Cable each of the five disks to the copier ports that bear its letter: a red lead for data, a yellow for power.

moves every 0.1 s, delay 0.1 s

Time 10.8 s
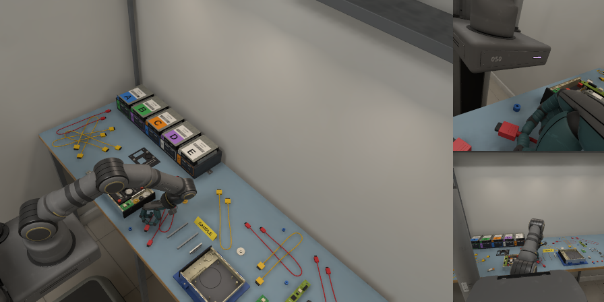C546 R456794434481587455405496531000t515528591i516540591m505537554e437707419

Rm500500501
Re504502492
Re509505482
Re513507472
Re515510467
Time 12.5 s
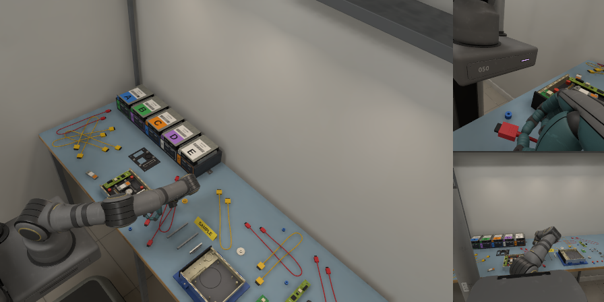C546 R456787436474581447410500544000t515528591i516540591m505537555e446720398

R498467523485535509500
R496470523489538511500
R494473522493540512500
R493476521496541512500i501495497
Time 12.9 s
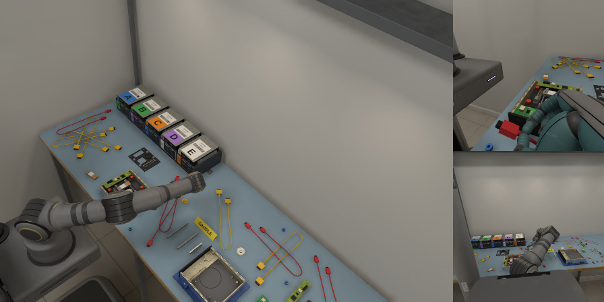C546 R455777443448569449431502573000t515528591i516540591m505537555e446719400

R492478521497541513500t500506497i501494496m500500499
R492479520498541514500t500507497i501493496m500500498
R491480519498540515500t500508497i501493495
R490481519499540517500t500509496i501492494e487486463
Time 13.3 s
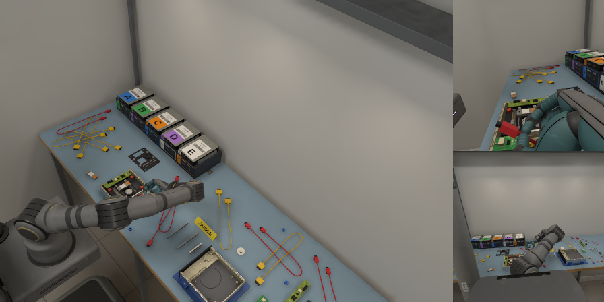C546 R451770451423559475467498594000t515528591i517540591m505537554e444715392

R490483518500539518500
R489484519501539518500
R487485520502538519500
R485487523502538519500
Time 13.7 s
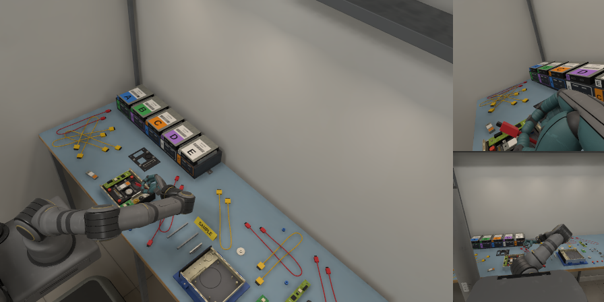C546 R448765457411544509508496600000t515529591i517540591m505537553e440711382

R482489527503538519500
R478496533501535515500
R473504541498529511500
R470514547492524505500
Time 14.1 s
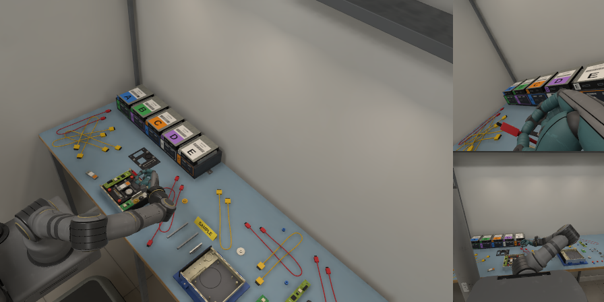C546 R442761467414527544545498589000t515529591i517540591m505537553e434707372

R471523550487520500500
R475527547484521497500
R481528539483523495500
R485527531484526495500e518577476
